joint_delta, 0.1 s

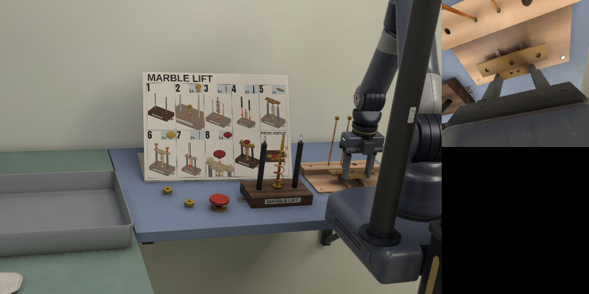R joints 5 39 116 -1 24 -4, 378 -31 45, 0 0 -100, -1 -100 0, 58. Torso joints 531. Base. Camera -1137 889 805, 87 -30 -38, -29 -95 9

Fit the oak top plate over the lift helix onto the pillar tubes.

R492422501501577507491 B500500500
